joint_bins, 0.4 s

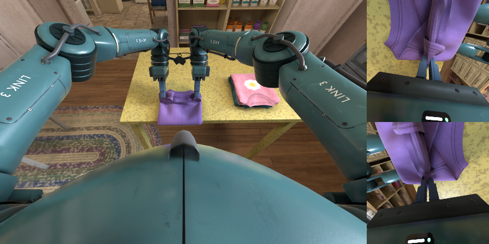R joints 88 -4 -119 30 -54 94 120, 535 -57 856, -39 0 -92, 92 -1 -39, 7. L joints 91 2 -122 38 -52 91 118, 534 89 854, -39 0 -92, -92 2 39, 7. Torso joints 365. Base. Head 0 56. Camera 101 0 1280, 56 0 -83, 0 -100 0

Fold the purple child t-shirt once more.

116 115 126 95 127 137 115 12 117 118 127 103 127 135 116 14 128 128 128 128 128 128
